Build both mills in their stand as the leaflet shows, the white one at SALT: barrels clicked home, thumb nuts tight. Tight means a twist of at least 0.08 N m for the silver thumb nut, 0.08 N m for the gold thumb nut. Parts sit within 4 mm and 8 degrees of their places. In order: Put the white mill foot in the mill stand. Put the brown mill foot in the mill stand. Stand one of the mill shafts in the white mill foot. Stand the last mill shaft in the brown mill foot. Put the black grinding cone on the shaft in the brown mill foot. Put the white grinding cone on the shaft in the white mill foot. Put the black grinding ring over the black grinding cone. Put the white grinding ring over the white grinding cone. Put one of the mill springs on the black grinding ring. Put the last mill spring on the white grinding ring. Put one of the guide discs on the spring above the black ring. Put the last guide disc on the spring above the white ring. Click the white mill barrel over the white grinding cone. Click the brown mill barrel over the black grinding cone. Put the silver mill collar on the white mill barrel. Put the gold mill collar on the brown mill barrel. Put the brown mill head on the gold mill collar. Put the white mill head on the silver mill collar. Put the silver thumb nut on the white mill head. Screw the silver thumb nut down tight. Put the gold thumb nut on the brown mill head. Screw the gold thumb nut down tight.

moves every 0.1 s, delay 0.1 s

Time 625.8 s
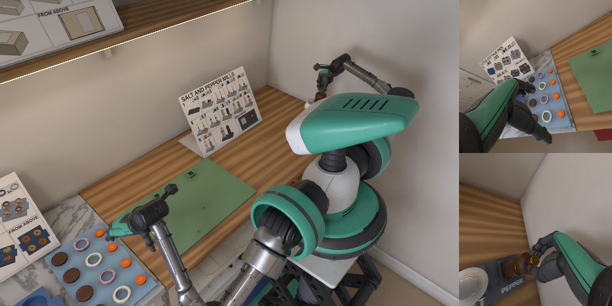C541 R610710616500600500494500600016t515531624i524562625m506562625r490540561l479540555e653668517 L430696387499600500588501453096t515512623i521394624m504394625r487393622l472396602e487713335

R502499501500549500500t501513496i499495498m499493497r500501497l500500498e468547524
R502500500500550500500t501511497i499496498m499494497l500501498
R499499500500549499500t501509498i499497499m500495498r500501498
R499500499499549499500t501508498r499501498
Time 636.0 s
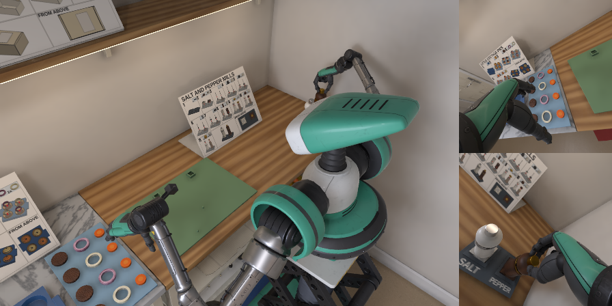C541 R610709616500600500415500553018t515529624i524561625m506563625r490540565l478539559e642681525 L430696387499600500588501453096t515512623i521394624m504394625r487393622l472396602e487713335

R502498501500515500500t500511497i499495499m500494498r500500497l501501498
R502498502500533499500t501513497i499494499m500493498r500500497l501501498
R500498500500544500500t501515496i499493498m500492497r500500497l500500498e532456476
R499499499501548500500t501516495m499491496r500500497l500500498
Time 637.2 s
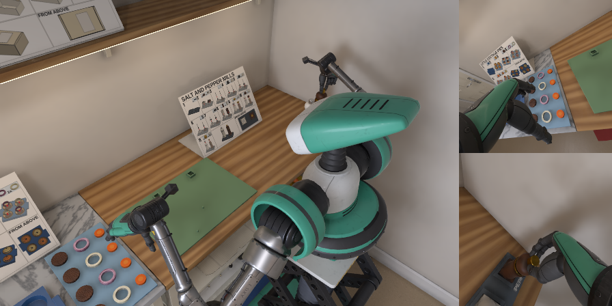C541 R611710617498600500558501581017t516530624i523561625m506562625r490542557l478542551e640687526 L430696387499600500588501453096t515512623i521394624m504394625r487393622l472396602e487713335

R498498498499535498500m500494498
R498498498t500511497r500501500
R500499499500503499500
Rt500508498i500497499m500495498
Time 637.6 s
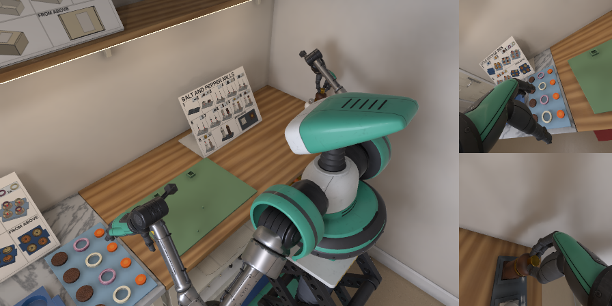C541 R611709617500600500589500545017t515530624i523561625m506563625r490542556l478542551e623689532 L430696387499600500588501453096t515512623i521394624m504394625r487393622l472396602e487713335

Rt500506499i500498500m500496499
Rt500503500i500499500m500498500
Rt500501500i499500500m500501500
Rt500499500i500501500
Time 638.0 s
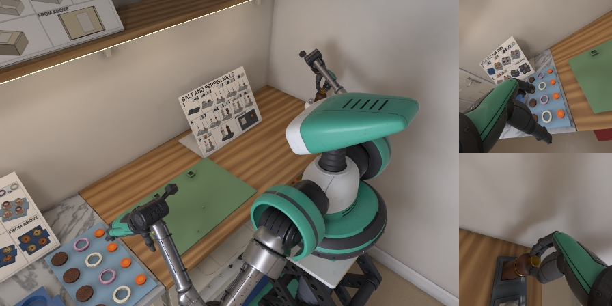C541 R611709617500600500589500545018t515529624i524561625m506563626r490543556l478542551e623689532 L430696387499600500588501453096t515512623i521394624m504394625r487393622l472396602e487713335

Rt500499499i500502499m500502499
Rt500498500i500502500m500502500
Rt500496500i500504500m500504500
Rt500495500i500507500m500506500r500498503l501498502
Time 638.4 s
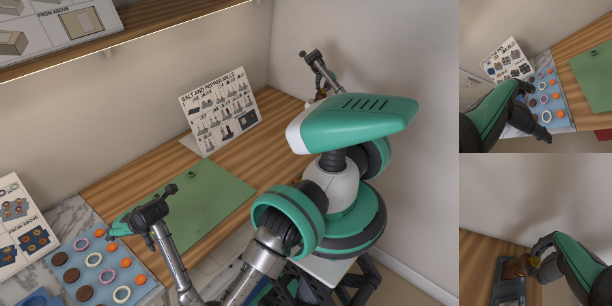C541 R611709616500600500589500545023t515527624i523563625m506566625r490543556l478542551e623689532 L430696387499600500588501453096t515512623i521394624m504394625r487393622l472396602e487713335

Rt500495500r500497504l500499503
Rt500498500i500505500r500498506l501498505
Rl500499504
R500500500500487500500l500500502
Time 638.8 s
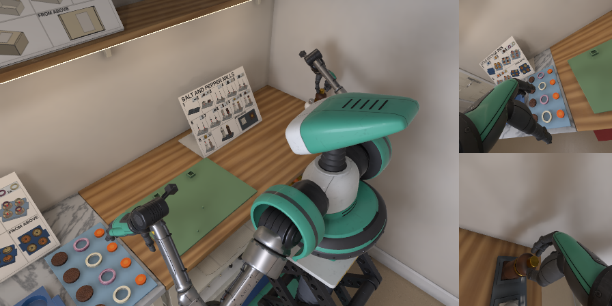C541 R611709617500600500589500545034t514522624i523570625m506571625r490540561l479540555e623689532 L430696387499600500588501453096t515512623i521394624m504394625r487393622l472396602e487713335

R500500500500467501500r500500502l500500502
R502500500500455501500r500500502e553489481
R502499500500452501500r500500502l500500502
R501499499500451501500r500500502
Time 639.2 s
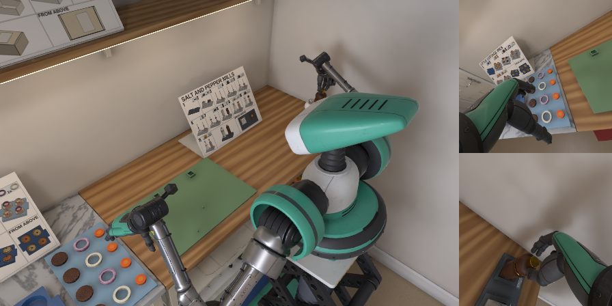C541 R611710617500600500559500581034t514522624i523571625m506571625r490540564l478540558e636688528 L430696387499600500588501453096t515512623i521394624m504394625r487393622l472396602e487713335

R497498499500450501500
R495496499500450501500e525444479
R497497500500451501500l501499501
R501498501500452502500
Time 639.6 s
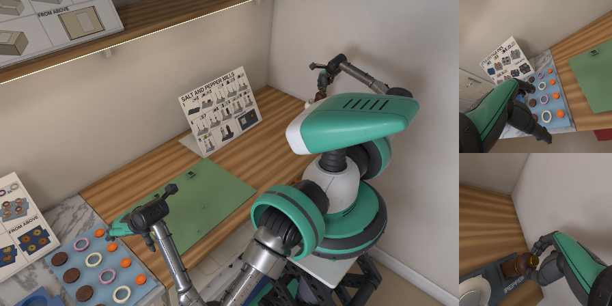C541 R610710616501600499492501600034t514522624i523571625m506571625r490540566l478540559e652668518 L430696387499600500588501453096t515512623i521394624m504394625r487393622l472396602e487713335

R502499501500452502500
R501499501500453502500
R501500500500454501500
R499502499500464501500
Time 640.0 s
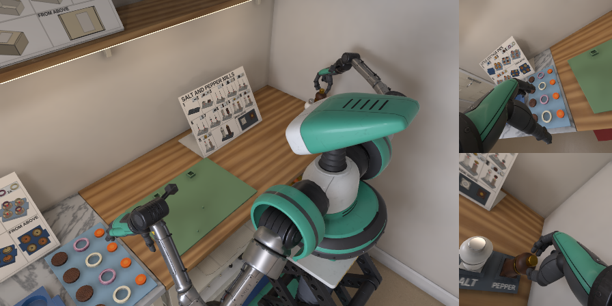C541 R610709616500600500437500578034t514522624i523571625m506571625r490540566l479539560e651673520 L430696387499600500588501453096t515512623i521394624m504394625r487393622l472396602e487713335

R497502498499482500500
R499501498499495499500
hold
R501499500
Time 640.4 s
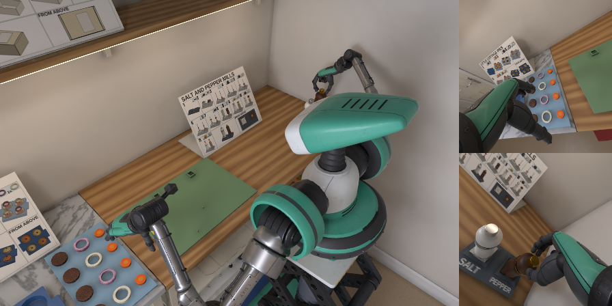C541 R610710616500600500415500553034t514522624i523571625m506571625r490540566l479539560e641682526 L430696387499600500588501453096t515512623i521394624m504394625r487393622l472396602e487713335

hold
hold
hold
hold
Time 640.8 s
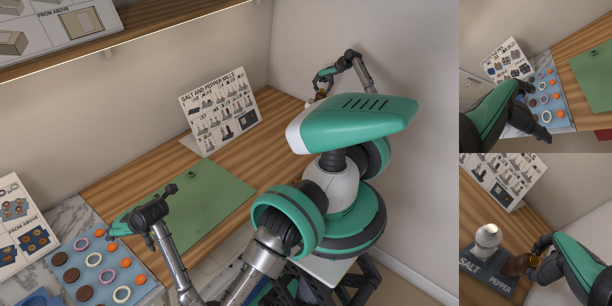C541 R610709616500600500415500553034t514522624i523571625m506571625r490540566l479539560e641682526 L430696387499600500588501453096t515512623i521394624m504394625r487393622l472396602e487713335

Rt501502500i500499500m500498500
Rt501504500i500493500m500495500
Ri500491500
Rt500503500i500497500m500495500
Rt500503500i500497500m500495500
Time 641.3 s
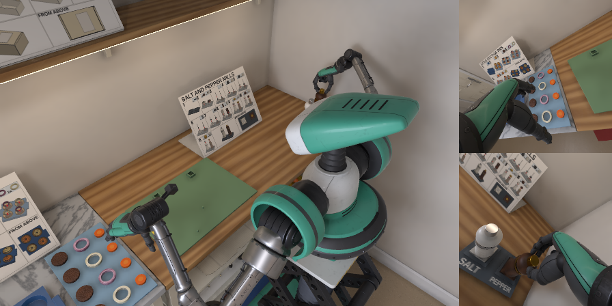C541 R610709616500600500415500553026t515525624i523565625m506567625r490540566l479539560e641682526 L430696387499600500588501453096t515512623i521394624m504394625r487393622l472396602e487713335

Rt500503500
Rt500503500
Rt500499500i500501500
Rt500509498i500496499m500495498r500500499l500500499
Rt501519494i499491497m499491496r500500497l500500497
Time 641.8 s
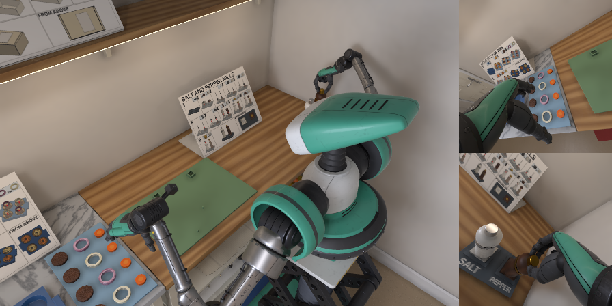C541 R610709616500600500415500553021t515527624i523564625m506563625r490540566l479539560e641682526 L430696387499600500588501453096t515512623i521394624m504394625r487393622l472396602e487713335

R500500500501502500500t501517495i499492498l501500497
R501499500501515500500t501514496m500492497r500500497
R502498501501528500500t502512497m500493498r500500497l501501498
R500498500500536500500t502513496l500500498
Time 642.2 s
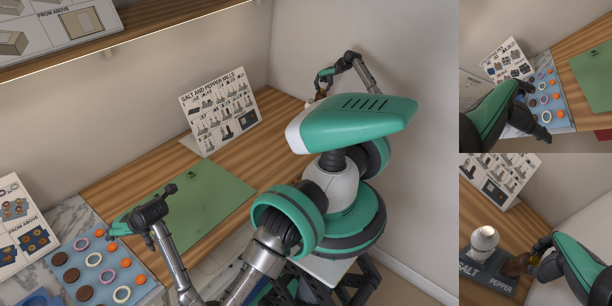C541 R611710616500600500424500565017t515530624i524562625m506562625r490540563l479539556e645681524 L430696387499600500588501453096t515512623i521394624m504394625r487393622l472396602e487713335

R499498500500543500500t502514496m500492497r500500497l500500498
R499499500501547500500r500500497l500500498e508462488
R500499501501548500500t501512496i499494498m500493497l500501498
R500499501501547500500t501511497m499494497r500501498l500501498
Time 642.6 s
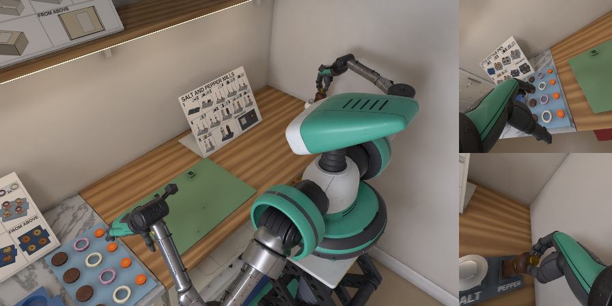C541 R610710616501600499475501597017t515530624i524562625m507562625r490540559l479540554e653663517 L430696387499600500588501453096t515512623i521394624m504394625r487393622l472396602e487713335

R501498501501542500500i499495499m499494498r500501498l500501498e489498509
R502498501501538500500t501510498m500495498e484490510
R502498500501538500500r500501499l500501499
R501498500500543500500
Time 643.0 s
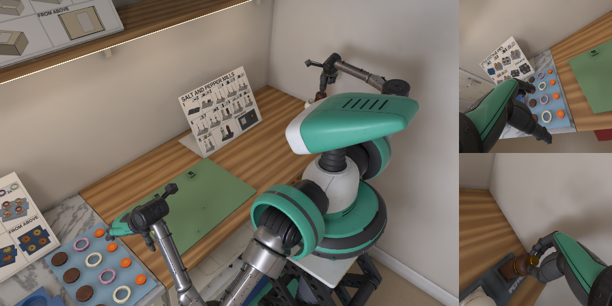C541 R611710616500600500534500594017t515530624i524562625m506562625r490540557l478541551e649660519 L430696387499600500588501453096t515512623i521394624m504394625r487393622l472396602e487713335

R500498500500547500500t501509498i499496499r499502499
R499499500500548499500t501507498i499497499m500496498
R499499500500538499500t501506499m500497499
R499499500500519500500
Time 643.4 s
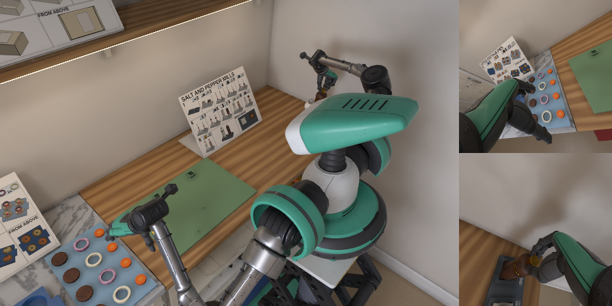C541 R611710616500600500585500553018t515529624i523562625m507562625r490542556l478542551e631650526 L430696387499600500588501453096t515512623i521394624m504394625r487393622l472396602e487713335

Rt501506499i500498499r500500501
R502499499l501500501
Rt501505498
hold
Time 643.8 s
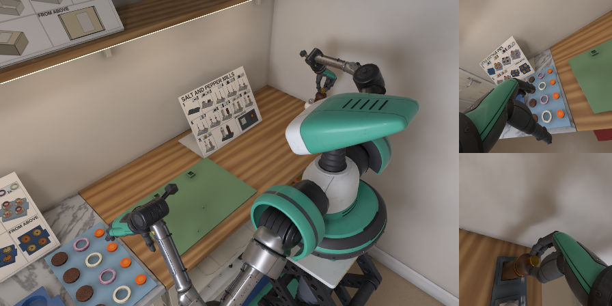C541 R611710616499600500589501545018t515529624i524562625m507562626r490542557l478542552e625650528 L430696387499600500588501453096t515512623i521394624m504394625r487393622l472396602e487713335

Rt501504499m500497499
Rt500502500i500499500m500499500
Rt500500501i500501500m500501500
Rt500499500i500502500m500502500
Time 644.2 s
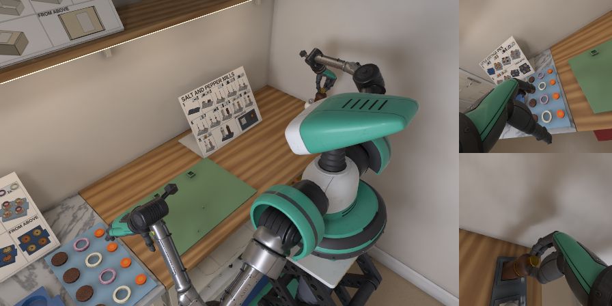C541 R611710616500600500589500545019t515528624i524562625m507562626r490542557l479542552e625650528 L430696387499600500588501453096t515512623i521394624m504394625r487393622l472396602e487713335

Rt500499500i500503500m500503500
Rt500498500i500503500m500503500
Rt500495500i500506500m500507500r500499501l500499501
Rt500495500m500507500r500500503l500500503
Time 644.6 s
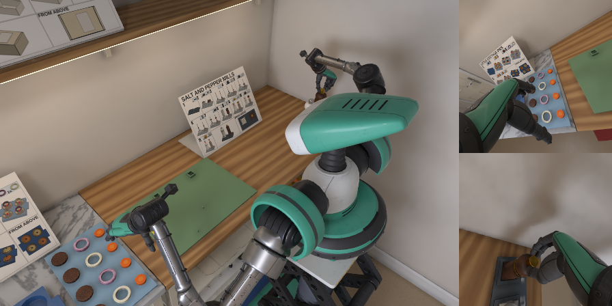C541 R611709616500600500589500545025t515525625i524566625m507566626r490542557l479542552e625650528 L430696387499600500588501453096t515512623i521394624m504394625r487393622l472396602e487713335

Rt500497500i500504501m500505500r500500504l500500503
Rr500499503l500499503
R500500500500497500500i500501500r500500502l500499503
R501500500500481500500t500501500r500500502
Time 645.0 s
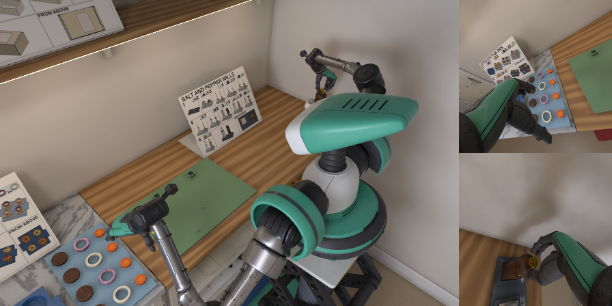C541 R611709616500600500589500545035t515522625i524571626m507572626r490541561l478540556e625650528 L430696387499600500588501453096t515512623i521394624m504394625r487393622l472396602e487713335

R501500500500463500500r500500502e543505485
R501500499500454500500r500500502l500500502
R500501498500453500500r500500502
R499502499500459501500
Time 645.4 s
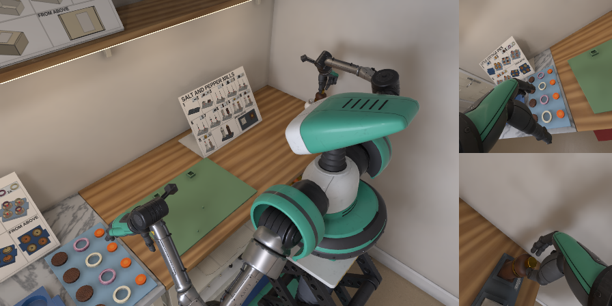C541 R611709616500600500555500584034t515522625i524571625m507572626r490541564l478540558e639652523 L430696387499600500588501453096t515512623i521394624m504394625r487393622l472396602e487713335

R496502500500466501500r500499501l501499501e524528490
R496501501500469500500r500499501e513505491
R498499500500465500500e510494490
R501498499500458500500
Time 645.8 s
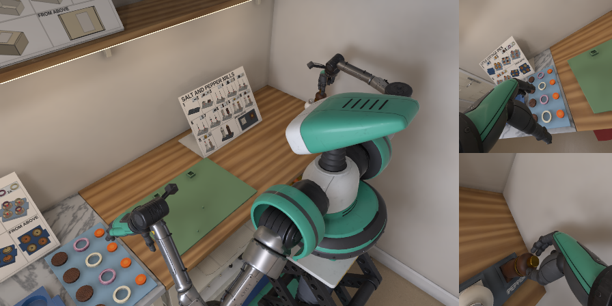C541 R610710616500600500506500600034t515522625i524571625m507572626r490541565l479539559e651663518 L430696387499600500588501453096t515512623i521394624m504394625r487393622l472396602e487713335

R502499499500454501500
R502499500500453501500
R501499500500455501500
R501500500500458500500
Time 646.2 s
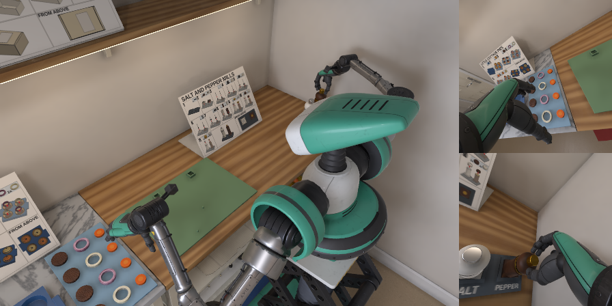C541 R610710616500600500444500583034t515522625i524571625m507572626r490540566l479539559e653667517 L430696387499600500588501453096t515512623i521394624m504394625r487393622l472396602e487713335

R500502499499464500500
R498502498499479500500
hold
hold
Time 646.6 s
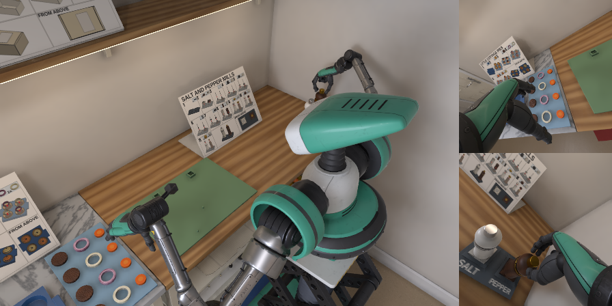C541 R610710616499600500415499553034t515522625i524571625m507572626r490540566l479539559e642683526 L430696387499600500588501453096t515512623i521394624m504394625r487393622l472396602e487713335

hold
R501500500
hold
R500501501
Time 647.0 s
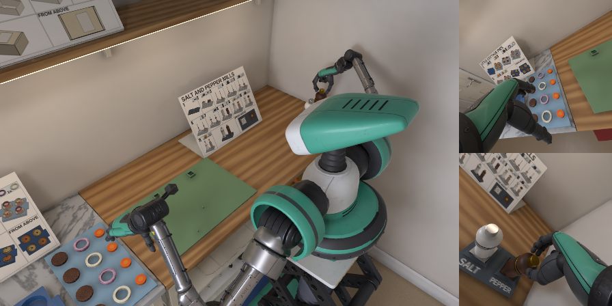C541 R610710616500600500416500554034t515522625i524571625m507572626r490540566l479539559e642683526 L430696387499600500588501453096t515512623i521394624m504394625r487393622l472396602e487713335

hold
hold
Rt500502500i500499500m500498500
Rt500506500i500495500m500494500
hold
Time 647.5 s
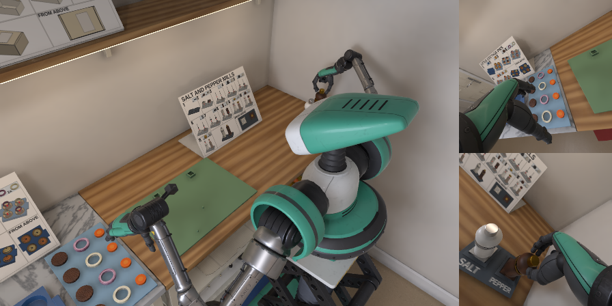C541 R610710616500600500416500554032t515524625i524570625m507571626r490540566l479539559e641683526 L430696387499600500588501453096t515512623i521394624m504394625r487393622l472396602e487713335

Rt500505500i500495500m500494500
Rt500502500m500498500
Rt501509498i499496499m499495498r500500499l500500499
Rt502517495i499493498m499492497r500500497l501500497
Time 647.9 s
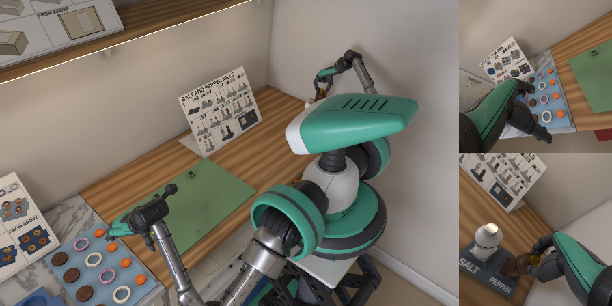C541 R610710616500600500416500554021t515529625i524565625m507565626r490540566l479539559e641683526 L430696387499600500588501453096t515512623i521394624m504394625r487393622l472396602e487713335

Rt502518494i499493498m499491496
Rt501516495i499492498m500491497r500500497l501501497
R502499501500511500500t500515495i499493498r500500497l501500498
R502498501500526499500t500514496l500500498e532472481
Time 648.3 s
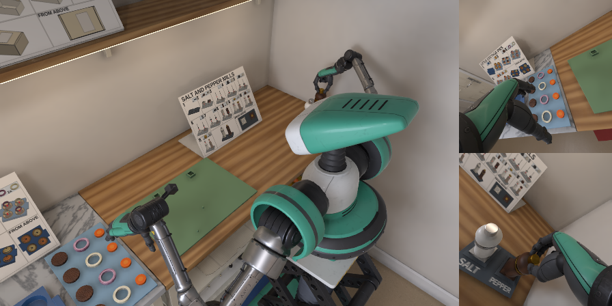C541 R610710616500600500416500555016t516532624i524563625m506564625r490540562l479540556e641683526 L430696387499600500588501453096t515512623i521394624m504394625r487393622l472396602e487713335

R501498501500537499500t501512496i499495498m500492497r500500497l500500498
R500499500501543500500t501511497i499496499m499493498l500500498e524455479
R499499500501547501500t501510497r500501497l500501498
R499499500501549501500t501509497i500497499l500501498
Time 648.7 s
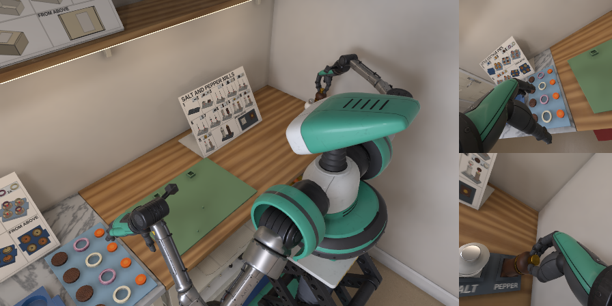C541 R611710616501600500457501590017t515531624i523563625m506564626r490540559l479540553e652669518 L430696387499600500588501453096t515512623i521394624m504394625r487393622l472396602e487713335

R498499501501548500500i500497499m500494497
R500499502501546500500t501508498r500501499l500501499
R503500502500546500500t501509498l500501499e472565521
R504501500500548500500t501511497i499497499r500501499
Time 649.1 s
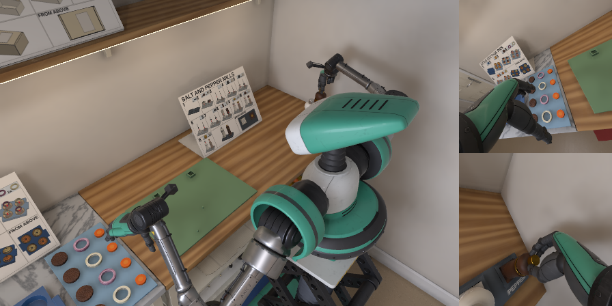C541 R610710617500600500523500597017t515531624i524562625m506563625r490542557l478541552e651672520 L430696387499600500588501453096t515512623i521394624m504394625r487393622l472396602e487713335

R499500499499549499500t501512496i499496499m500493497r499501499
R498500499499549499500e446517523
R497500499499545499500t501512497
R498499498500529498500t501513496i499495499m499492497
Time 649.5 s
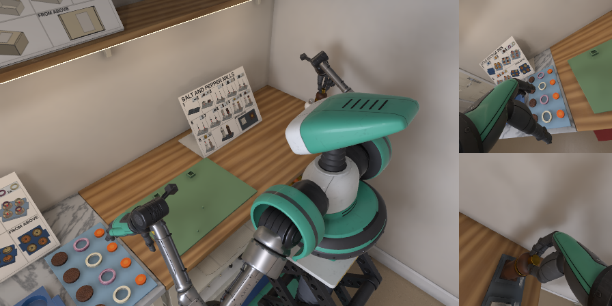C541 R611710617499600500580501560016t515531624i523562625m507564625r490542556l478542551e632689529 L430696387499600500588501453096t515512623i521394624m504394625r487393622l472396602e487713335

hold
hold
R501499499499500500500t501513497
Rt501512497i500496499
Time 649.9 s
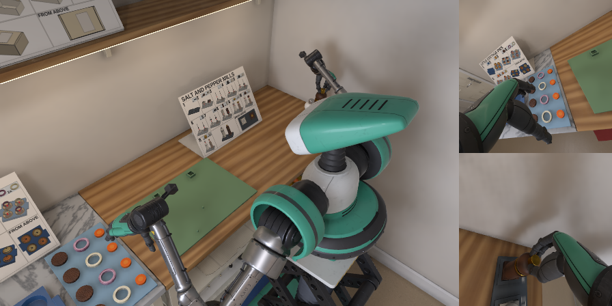C541 R611710617500600501589500545016t515531624i523562625m506563625r490542556l478542551e624689532 L430696387499600500588501453096t515512623i521394624m504394625r487393622l472396602e487713335

Rm500493498
Rt501511497i499497499
Rt501509498m500494498
Rt501508498i499498499m500495498
Rt500507498
